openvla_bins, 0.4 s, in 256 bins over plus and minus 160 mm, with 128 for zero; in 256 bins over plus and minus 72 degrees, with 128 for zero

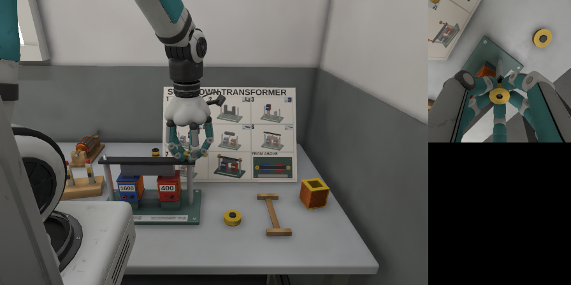R -62 27 679, -1 90 43, -27 41 -87, 22, tips 0 -19 146, 18 -6 146, 11 15 146, -11 16 145, -18 -6 145. Base. Camera 486, 1 -90 -43

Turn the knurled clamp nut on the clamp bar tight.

128 128 128 128 126 127 39 128 121 131 136 126 132 133 134 132 122 135 132 121 125 131 128 128 128
